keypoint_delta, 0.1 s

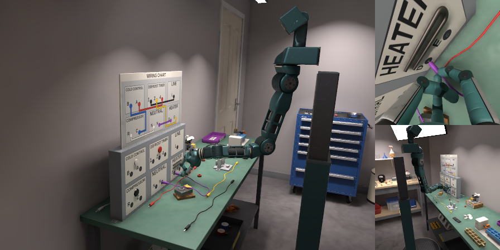R -19 601 1504, -57 80 17, 77 60 -24, 17, tips 0 30 107, 9 5 150, -9 5 149. Base. Camera 1504, 1 21 98, 100 -3 0

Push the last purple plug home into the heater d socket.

R500500500496497501503502499t500500499i479488484m521488484 B500500500
